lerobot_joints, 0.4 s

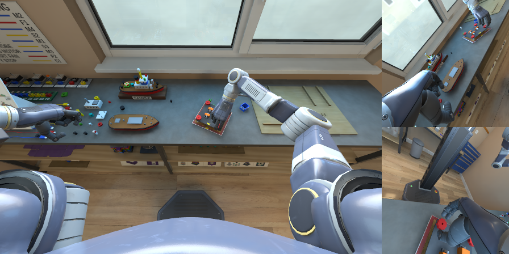R joints 26 68 -80 51 99 -104 -120, 483 -154 60, 0 0 -100, -84 54 0, 33, tips 15 22 125, 24 71 125, 7 71 125, -10 40 66, -21 39 59. L joints 102 64 -59 106 92 -94 -31, 344 420 232, 0 -1 -100, -88 48 0, 21, tips 17 -22 107, 17 -72 108, 6 -43 74, -10 -40 66, -21 -39 60. Torso joints 565. Base. Head 0 57. Camera 103 1 632, 54 0 -84, 0 -100 0
{"right_j1.pos": 25.5, "right_j2.pos": 68.3, "right_j3.pos": -80.0, "right_j4.pos": 51.5, "right_j5.pos": 98.7, "right_j6.pos": -103.6, "right_j7.pos": -120.3, "right_grip.pos": 35, "right_thumb_x.pos": 14.6, "right_thumb_y.pos": 22.4, "right_thumb_z.pos": 124.5, "right_index_x.pos": 23.5, "right_index_y.pos": 70.8, "right_index_z.pos": 125.3, "right_middle_x.pos": 6.6, "right_middle_y.pos": 71.0, "right_middle_z.pos": 125.3, "right_ring_x.pos": -9.8, "right_ring_y.pos": 40.2, "right_ring_z.pos": 65.6, "right_little_x.pos": -21.4, "right_little_y.pos": 39.3, "right_little_z.pos": 59.3, "left_j1.pos": 102.3, "left_j2.pos": 63.8, "left_j3.pos": -58.9, "left_j4.pos": 106.3, "left_j5.pos": 91.6, "left_j6.pos": -93.8, "left_j7.pos": -31.0, "left_grip.pos": 21, "left_thumb_x.pos": 17.0, "left_thumb_y.pos": -22.2, "left_thumb_z.pos": 106.6, "left_index_x.pos": 16.7, "left_index_y.pos": -72.0, "left_index_z.pos": 107.5, "left_middle_x.pos": 6.1, "left_middle_y.pos": -43.4, "left_middle_z.pos": 74.2, "left_ring_x.pos": -9.7, "left_ring_y.pos": -40.2, "left_ring_z.pos": 66.3, "left_little_x.pos": -21.4, "left_little_y.pos": -39.1, "left_little_z.pos": 59.7, "t1.pos": 564.8, "forward.pos": 0.0, "left.pos": 0.0, "turn_left.pos": 0.0, "pan.pos": 0.0, "tilt.pos": 57.3}

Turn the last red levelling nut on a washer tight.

{"right_j1.pos": 25.4, "right_j2.pos": 67.8, "right_j3.pos": -80.2, "right_j4.pos": 51.1, "right_j5.pos": 98.1, "right_j6.pos": -103.0, "right_j7.pos": -120.8, "right_grip.pos": 24, "right_thumb_x.pos": 14.6, "right_thumb_y.pos": 28.4, "right_thumb_z.pos": 124.5, "right_index_x.pos": 23.5, "right_index_y.pos": 65.8, "right_index_z.pos": 125.3, "right_middle_x.pos": 6.6, "right_middle_y.pos": 66.1, "right_middle_z.pos": 125.3, "right_ring_x.pos": -9.9, "right_ring_y.pos": 40.2, "right_ring_z.pos": 65.7, "right_little_x.pos": -21.2, "right_little_y.pos": 39.3, "right_little_z.pos": 59.0, "left_j1.pos": 102.2, "left_j2.pos": 63.8, "left_j3.pos": -58.9, "left_j4.pos": 106.2, "left_j5.pos": 91.6, "left_j6.pos": -93.8, "left_j7.pos": -31.0, "left_grip.pos": 22, "left_thumb_x.pos": 17.3, "left_thumb_y.pos": -22.5, "left_thumb_z.pos": 106.7, "left_index_x.pos": 16.7, "left_index_y.pos": -72.1, "left_index_z.pos": 107.6, "left_middle_x.pos": 6.1, "left_middle_y.pos": -43.2, "left_middle_z.pos": 74.7, "left_ring_x.pos": -9.8, "left_ring_y.pos": -40.5, "left_ring_z.pos": 66.7, "left_little_x.pos": -21.1, "left_little_y.pos": -38.4, "left_little_z.pos": 58.9, "t1.pos": 564.8, "forward.pos": 0.0, "left.pos": 0.0, "turn_left.pos": 0.0, "pan.pos": 0.0, "tilt.pos": 57.3}
